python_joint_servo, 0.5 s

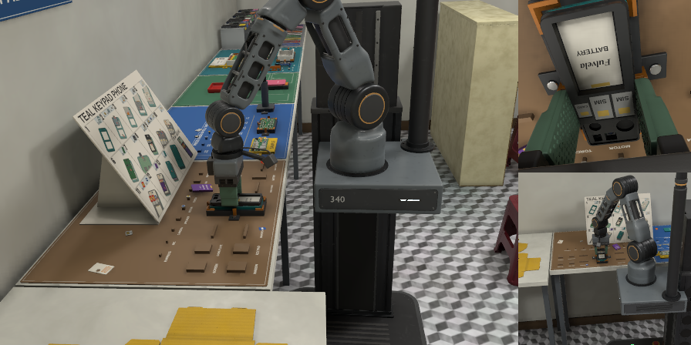R joints 57 18 127 0 34 -149, 254 -294 39, 0 0 -100, 100 4 0, 48. Torso joints 486. Base. Camera 1304 -40 580, -90 -16 -41, -15 99 -6
arm.servo_j([0.986, 0.316, 2.223, -0.002, 0.601, -2.595])
arm.gripper.move(0.048)
torso.move(0.486)
base.move(0.000, 0.000, 0.000)

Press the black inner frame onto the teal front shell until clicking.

arm.servo_j([0.986, 0.352, 2.221, -0.003, 0.568, -2.594])
arm.gripper.move(0.039)
